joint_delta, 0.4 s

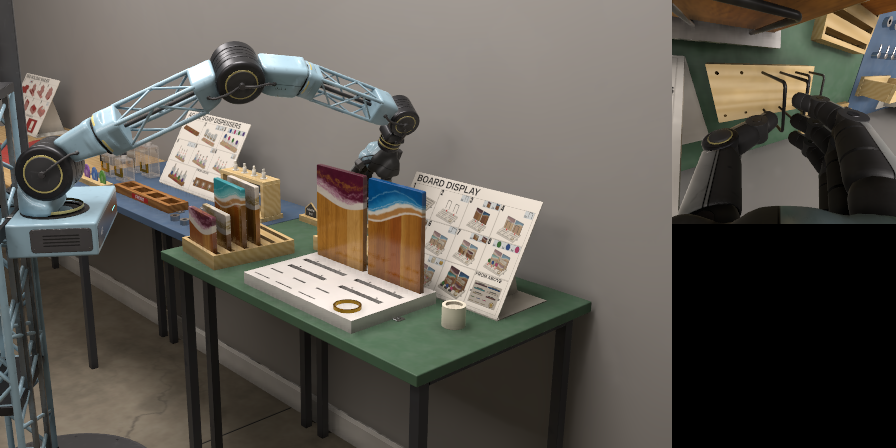R joints 5 60 28 58 2 77 -112, 858 233 185, -26 39 -88, -49 73 47, 16, tips 0 -21 176, 30 19 178, 0 19 178, -30 18 178. Torso joints 526. Base. Camera 505 -2070 812, 11 95 -29, 99 -12 0

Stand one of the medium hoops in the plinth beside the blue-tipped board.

R500499500505500494501499t500499500i500501500m500501500r500501500 B500500500
